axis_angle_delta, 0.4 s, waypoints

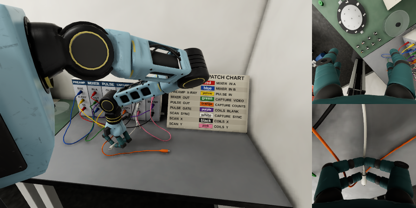R 273 -322 25, 2 -3 -100, -89 -46 0, 0, tips 19 -5 107, 19 6 107, -19 11 107, -19 -11 107. L 547 106 361, 0 0 -100, 29 -96 0, 112, tips 19 66 131, 19 -66 131, -19 -66 131, -19 66 131. Base. Camera -256 -198 520, 76 -44 -48, -49 -87 3

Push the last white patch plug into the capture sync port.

right position: 0.1 0.3 2.6; rotation: 0.00 -0.01 -1.00 15.8; thumb: 0.0 1.0 -0.8; index: 0.0 -1.5 -1.4; middle: 0.0 -1.5 -1.1; ring: 0.0 1.5 -1.2
left position: 0.0 0.0 0.0
